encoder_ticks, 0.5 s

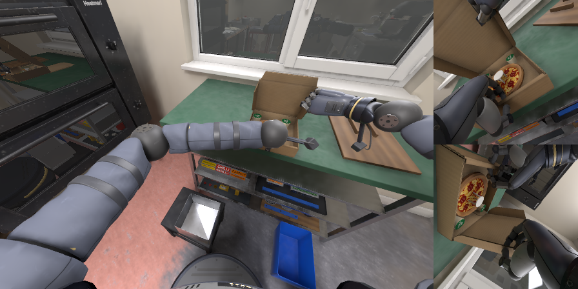R joints 61 81 -55 113 87 -21 -86, 607 -341 181, 96 -15 -22, 13 99 -10, 0, tips 18 37 106, 19 51 107, 6 45 63, -10 42 56, -22 42 50. L joints 81 -6 -86 86 34 -78 74, 532 -205 30, 19 -8 -98, -92 34 -21, 1, tips 18 -34 106, 19 -55 108, 6 -45 63, -10 -43 56, -22 -42 51. Torso joints 580. Base. Head 0 46. Camera 130 0 443, 70 0 -72, 0 -100 0
2747,2974,1417,3328,3039,1810,1074,0,18,37,106,19,51,107,6,45,63,-10,42,56,-22,42,50,2969,1977,1067,3024,2436,1158,2893,1,18,-34,106,19,-55,108,6,-45,63,-10,-43,56,-22,-42,51,580,0,0,2048,2048,2569

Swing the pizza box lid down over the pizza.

2747,2973,1416,3329,3034,1808,1078,1,19,46,101,21,43,101,6,44,63,-10,41,57,-21,42,50,2968,1977,1066,3023,2433,1160,2894,0,19,-42,102,20,-48,103,6,-45,63,-10,-43,56,-21,-41,52,580,0,0,2048,2048,2569
